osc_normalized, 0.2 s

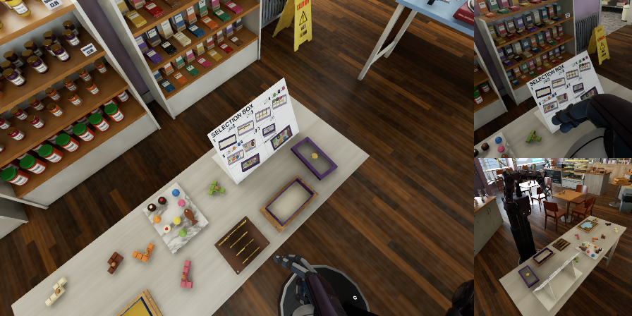R 419 105 571, 54 47 -70, 48 -85 -20, 81, tips 13 -11 103, 20 89 104, 5 90 105, -9 34 56, -18 33 50. Base. Camera 472 106 1008, 34 -27 -90, -72 -69 -6

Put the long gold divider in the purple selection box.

[0.039, 0.061, -0.158, 0.397, 0.265, -0.148, -1.00, 0.000, 0.000, 0.000, 0.000, 0.000, 0.000, 0.000, 0.000, 0.000, 0.000, 0.000, 0.000, 0.000, 0.000, 0.000, 0.000, 0.000, 0.000]
